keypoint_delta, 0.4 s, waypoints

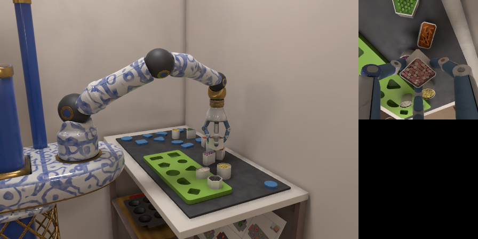R 158 433 1234, 2 100 0, 79 -1 -61, 50, tips 0 -34 146, 28 16 146, -28 16 146. Base. Camera 542, 0 27 96, 100 0 0

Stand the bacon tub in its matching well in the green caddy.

R352500533516500496481501501t500513496i484491494m516490493
